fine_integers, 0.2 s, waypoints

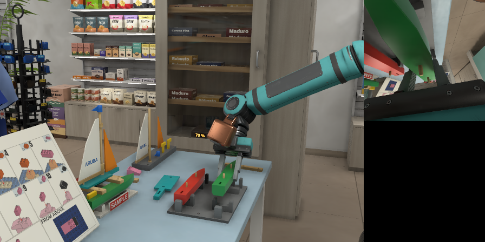R 515 15 847, 9 63 -77, -99 15 0, 35. Base. Camera 432 1148 1258, 19 -96 -21, -98 -19 1
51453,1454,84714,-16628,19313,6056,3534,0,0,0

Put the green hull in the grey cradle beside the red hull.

51056,2082,83195,-16624,19333,6050,0,-1,1,1
